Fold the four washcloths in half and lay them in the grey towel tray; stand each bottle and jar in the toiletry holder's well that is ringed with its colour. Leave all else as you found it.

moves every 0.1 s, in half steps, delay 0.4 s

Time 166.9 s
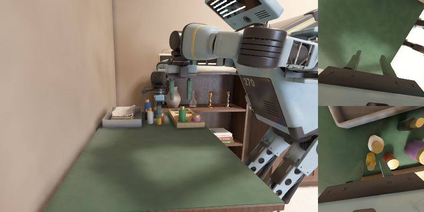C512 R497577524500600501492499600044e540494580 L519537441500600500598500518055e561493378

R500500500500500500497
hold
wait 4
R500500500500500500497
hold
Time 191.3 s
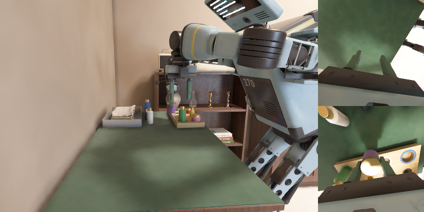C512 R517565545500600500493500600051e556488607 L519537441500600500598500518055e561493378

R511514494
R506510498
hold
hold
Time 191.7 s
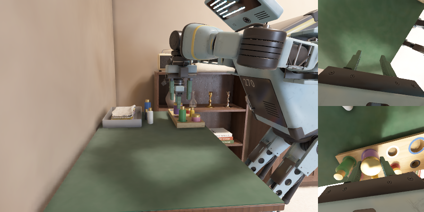C512 R527566538500600500493500600051e555489605 L519537441500600500598500518055e561493378

hold
R498502501
R498504501
R500504500
R500504500
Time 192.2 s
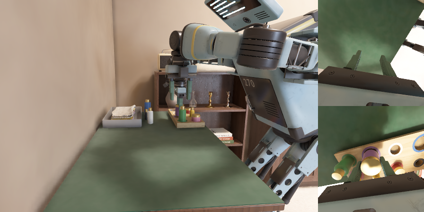C512 R528568538500600500493500600051e555489605 L519537441500600500598500518055e561493378

R500508500
R500510500
R500510500
R500510500
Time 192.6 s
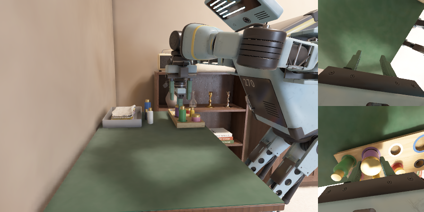C512 R528569538500600500493500600051e555490605 L519537441500600500598500518055e561493378

R500512500e495498493
R500510500
R500510500
R500510500
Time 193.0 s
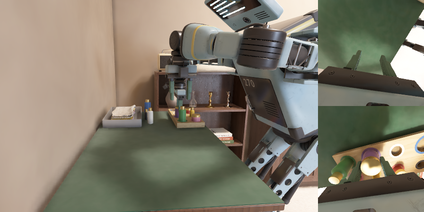C512 R527571538500600500493500600051e554491605 L519537441500600500598500518055e561493378

R500510500
R500510500
R500500500
hold
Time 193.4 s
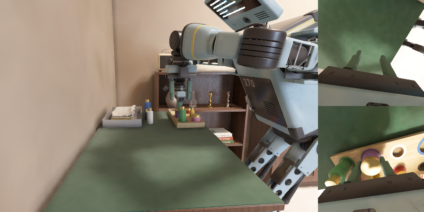C512 R528574538500600500493500600051e554491604 L519537441500600500598500518055e561493378

hold
hold
hold
hold
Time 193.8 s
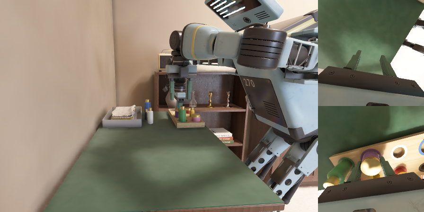C512 R527574538500600500493500600051e554492604 L519537441500600500598500518055e561493378

R500500500500500500514
hold
hold
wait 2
R500494500
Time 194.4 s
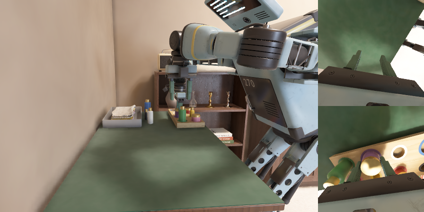C512 R527574538500600500493500600065e554492604 L519537441500600500598500518055e561493378

R500486500
R500476500
R500468500
R496464501
R491464503
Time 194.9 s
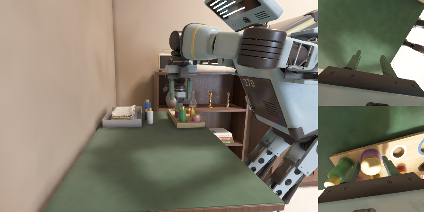C512 R527573538500600500493500600065e554491604 L519537441500600500598500518055e561493378

R480470503
R472480506
R472486506
R476490504
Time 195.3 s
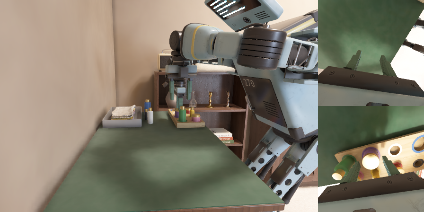C512 R527565538500600500493500600065e555488605 L519537441500600500598500518055e561493378

R484494504
hold
hold
R498500501500500500497
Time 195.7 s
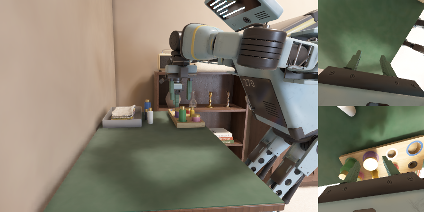C512 R521562539500600500493500600065e555487605 L519537441500600500598500518055e561493378

R489500504
R477500508500500500497e495496493
R466500512e495494493
R456500514501500502497
